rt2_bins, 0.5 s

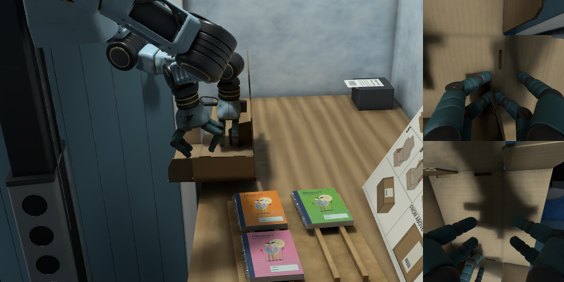R 296 36 45, 19 0 -98, -96 21 -18, 47, tips 19 -30 115, 19 33 118, -19 34 119, -19 -32 117. L 383 147 18, -4 8 -100, 19 98 7, 39, tips 19 44 131, 19 -11 131, -19 -5 130, -19 8 131. Base. Camera 189 -1175 610, 10 91 -40, 99 -13 -5

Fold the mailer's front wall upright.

0 84 156 104 129 82 127 182 128 129 128 128 127 127 128 127 127 128 129 128 128 128 128 128 128 128 165 128 128 128 128 128 128 128 128 128 128 128 128 128 128 128
